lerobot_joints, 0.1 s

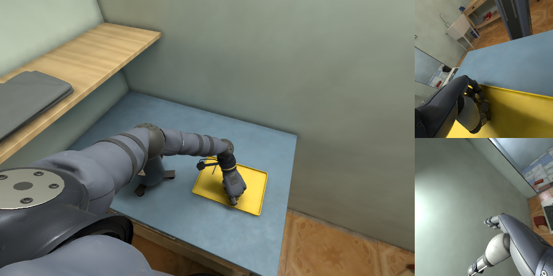R joints 31 120 19 130 -105 68 -15, 428 -343 1634, 94 33 -6, 31 -93 -20, 96, tips 15 -12 123, 21 106 124, 4 106 125, -13 107 122, -28 104 102. L joints 52 24 -94 52 115 -62 -114, 457 138 819, 1 0 -100, 57 82 0, 2, tips 18 -34 106, 19 -58 107, 7 -43 68, -10 -40 61, -21 -40 55. Torso joints 891. Base. Head 31 50. Camera 116 39 1599, 55 33 -76, 51 -86 0
{"right_j1.pos": 31.3, "right_j2.pos": 119.8, "right_j3.pos": 19.3, "right_j4.pos": 130.1, "right_j5.pos": -105.2, "right_j6.pos": 67.8, "right_j7.pos": -15.2, "right_grip.pos": 100, "right_thumb_x.pos": 14.9, "right_thumb_y.pos": -12.0, "right_thumb_z.pos": 123.1, "right_index_x.pos": 21.1, "right_index_y.pos": 105.6, "right_index_z.pos": 124.2, "right_middle_x.pos": 3.9, "right_middle_y.pos": 106.3, "right_middle_z.pos": 125.3, "right_ring_x.pos": -12.5, "right_ring_y.pos": 106.7, "right_ring_z.pos": 121.6, "right_little_x.pos": -28.1, "right_little_y.pos": 104.4, "right_little_z.pos": 102.2, "left_j1.pos": 52.1, "left_j2.pos": 24.1, "left_j3.pos": -93.8, "left_j4.pos": 51.8, "left_j5.pos": 114.5, "left_j6.pos": -62.1, "left_j7.pos": -113.6, "left_grip.pos": 2, "left_thumb_x.pos": 17.6, "left_thumb_y.pos": -34.1, "left_thumb_z.pos": 105.8, "left_index_x.pos": 18.8, "left_index_y.pos": -57.7, "left_index_z.pos": 107.0, "left_middle_x.pos": 6.6, "left_middle_y.pos": -43.5, "left_middle_z.pos": 67.9, "left_ring_x.pos": -9.6, "left_ring_y.pos": -40.2, "left_ring_z.pos": 60.5, "left_little_x.pos": -21.0, "left_little_y.pos": -39.6, "left_little_z.pos": 54.8, "t1.pos": 891.4, "forward.pos": 0.0, "left.pos": 0.0, "turn_left.pos": 0.0, "pan.pos": 30.9, "tilt.pos": 49.8}

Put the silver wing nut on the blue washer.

{"right_j1.pos": 31.2, "right_j2.pos": 119.9, "right_j3.pos": 19.4, "right_j4.pos": 130.1, "right_j5.pos": -105.2, "right_j6.pos": 67.8, "right_j7.pos": -15.1, "right_grip.pos": 100, "right_thumb_x.pos": 14.9, "right_thumb_y.pos": -12.0, "right_thumb_z.pos": 123.1, "right_index_x.pos": 21.1, "right_index_y.pos": 105.6, "right_index_z.pos": 124.3, "right_middle_x.pos": 3.9, "right_middle_y.pos": 106.3, "right_middle_z.pos": 125.3, "right_ring_x.pos": -12.6, "right_ring_y.pos": 106.7, "right_ring_z.pos": 121.6, "right_little_x.pos": -28.2, "right_little_y.pos": 104.3, "right_little_z.pos": 102.2, "left_j1.pos": 52.6, "left_j2.pos": 25.1, "left_j3.pos": -93.8, "left_j4.pos": 53.8, "left_j5.pos": 114.1, "left_j6.pos": -62.0, "left_j7.pos": -112.4, "left_grip.pos": 0, "left_thumb_x.pos": 17.7, "left_thumb_y.pos": -37.2, "left_thumb_z.pos": 104.7, "left_index_x.pos": 18.9, "left_index_y.pos": -53.8, "left_index_z.pos": 105.9, "left_middle_x.pos": 6.6, "left_middle_y.pos": -43.5, "left_middle_z.pos": 65.8, "left_ring_x.pos": -9.7, "left_ring_y.pos": -40.3, "left_ring_z.pos": 58.1, "left_little_x.pos": -20.8, "left_little_y.pos": -39.9, "left_little_z.pos": 53.4, "t1.pos": 891.4, "forward.pos": 0.0, "left.pos": 0.1, "turn_left.pos": 0.0, "pan.pos": 30.8, "tilt.pos": 49.8}
